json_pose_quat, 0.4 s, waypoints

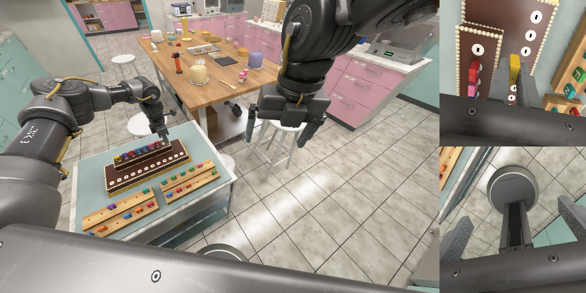R 377 -86 499, 0 0 -100, 0 -100 0, 110. L 611 366 179, -1 -1 -100, -79 -61 1, 11. Camera 126 11 752, 64 9 -77, 13 -99 0
{"right": {"position": [0.377, -0.086, 0.499], "rotation": [0.000, 1.000, 0.000, 0.000], "gripper": 0.110}, "left": {"position": [0.611, 0.366, 0.179], "rotation": [0.005, 0.898, -0.439, -0.001], "gripper": 0.011}}

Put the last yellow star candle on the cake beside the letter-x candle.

{"right": {"rotation": [0.000, 1.000, -0.001, 0.000]}, "left": {"position": [0.648, 0.414, 0.184], "rotation": [0.001, 0.899, -0.439, 0.000], "gripper": 0.000}}
